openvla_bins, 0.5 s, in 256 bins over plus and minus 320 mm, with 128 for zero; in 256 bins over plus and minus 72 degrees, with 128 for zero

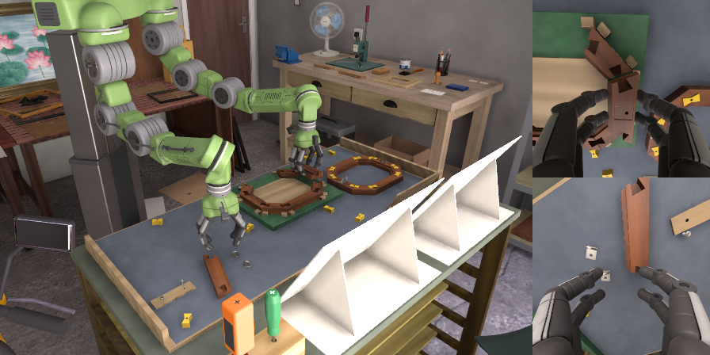R -117 166 1149, 0 88 48, -96 13 -24, 49, tips 18 -33 146, 18 33 147, -18 32 146, -18 -33 146. L 139 -32 1522, 2 89 46, 76 -31 57, 34, tips 18 25 146, 18 -25 146, -18 -25 146, -18 25 146. Base. Camera 1633, -2 -89 -46

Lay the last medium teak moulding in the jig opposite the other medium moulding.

125 145 111 128 123 125 100 128 128 128 128 128 128 128 128 128 128 128 128 128 128 128 128 128 128 40 128 128 128 128 128 128 128 128 128 128 128 128 128 128 128
